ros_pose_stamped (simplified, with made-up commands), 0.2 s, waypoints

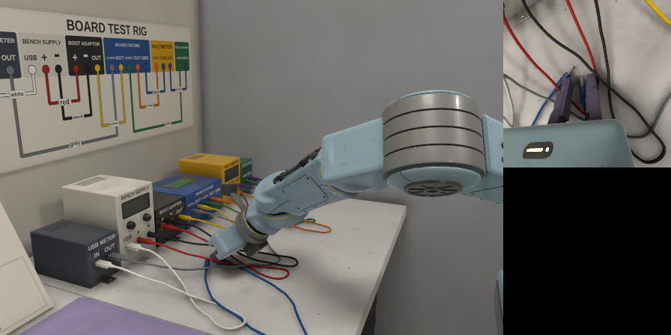R 674 96 22, 69 -15 -71, -21 -98 0, 21. Base. Camera 279 797 393, 42 -88 -24, -90 -43 0
pose: {position: {x: 0.6737, y: 0.0956, z: 0.0225}, orientation: {x: 0.919, y: -0.099, z: 0.380, w: 0.044}}
gripper: {position: 0.0210}
base: {forward: 0.0000, left: 0.0000, turn_left: 0.000}

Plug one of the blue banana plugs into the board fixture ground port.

pose: {position: {x: 0.6657, y: 0.0984, z: 0.0205}, orientation: {x: 0.920, y: -0.094, z: 0.379, w: 0.042}}
base: {forward: 0.0000, left: 0.0005, turn_left: 0.000}
